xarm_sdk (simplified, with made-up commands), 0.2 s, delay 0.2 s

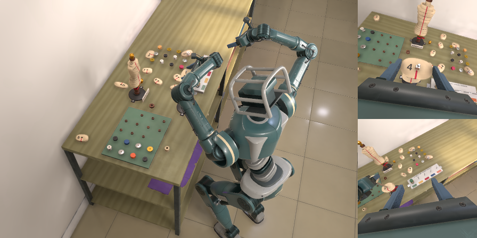R 434 -258 399, 72 13 -68, 17 -99 0, 71. L 508 16 287, 63 37 -68, 50 -86 0, 78. Base. Camera -499 929 1585, 48 -41 -78, -65 -76 0
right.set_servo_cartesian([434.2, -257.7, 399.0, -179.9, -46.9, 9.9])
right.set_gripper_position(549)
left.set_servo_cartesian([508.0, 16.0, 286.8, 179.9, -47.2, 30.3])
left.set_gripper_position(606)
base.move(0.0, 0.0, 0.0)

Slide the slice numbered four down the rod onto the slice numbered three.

right.set_servo_cartesian([434.2, -257.7, 398.9, -179.9, -46.9, 9.9])
left.set_servo_cartesian([508.2, 16.2, 210.4, 180.3, -46.5, 30.0])
left.set_gripper_position(529)
base.move(0.0, -0.1, 0.0)
